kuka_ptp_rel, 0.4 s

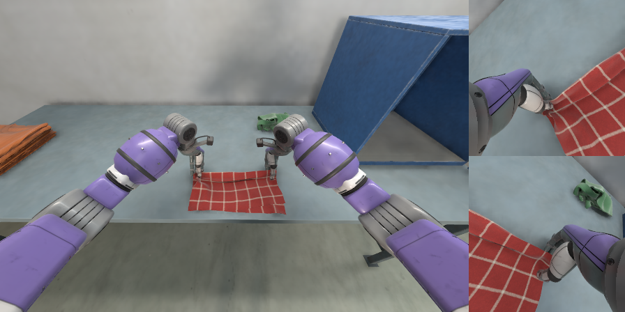R joints 73 27 -45 87 38 -92 38, 554 -138 836, -34 0 -94, 94 0 -34, 45, tips 15 17 124, 21 77 125, 4 77 125, -13 78 122. L joints 75 25 -47 83 41 -93 37, 551 135 830, -41 0 -91, -91 0 41, 0, tips 17 -43 124, 21 -54 127, 4 -46 125, -13 -47 122. Torso joints 422. Base. Head 0 45. Camera 172 0 1305, 71 0 -71, 0 -100 0

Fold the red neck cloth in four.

R: PTP_REL {A1 -0.39, A2 0.48, A3 0.11, A4 1.86, A5 -0.74, A6 0.12, A7 0.86}
R: GRIP(64.8)
R: SET_thumb({thumb_x 0.0, thumb_y -3.4, thumb_z 0.0})
R: SET_index({index_x 0.0, index_y 3.5, index_z 0.0})
R: SET_middle({middle_x 0.0, middle_y 3.5, middle_z 0.0})
R: SET_ring({ring_x 0.0, ring_y 3.5, ring_z 0.0})
L: PTP_REL {A1 0.02, A2 -0.02, A3 0.00, A4 -0.11, A5 0.01, A6 0.04, A7 -0.05}
